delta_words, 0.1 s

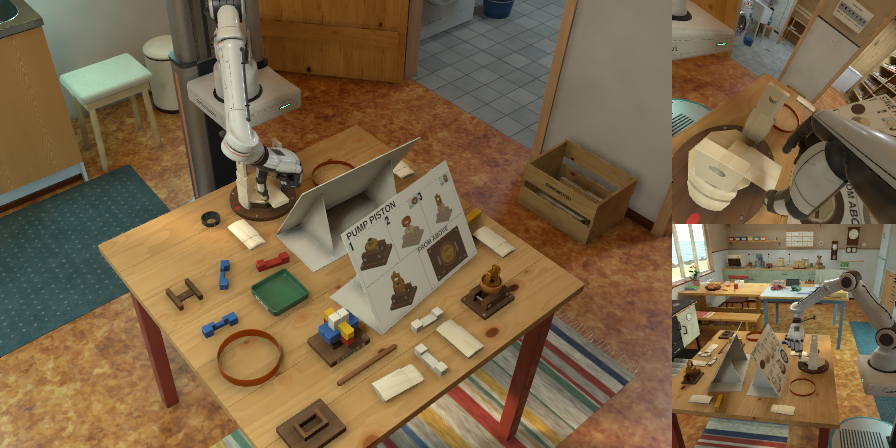R -173 1368 1649, -4 100 6, 79 -1 61, 48, tips 21 19 177, 22 114 178, 9 62 106, -14 57 94, -31 56 84. Base. Camera 1464, 0 68 74, 100 0 0

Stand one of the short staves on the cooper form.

R left 1 down 2 away 2 tipaway 0 close 1t500501500i500500500m500500500r500500500l500500500 B500500500
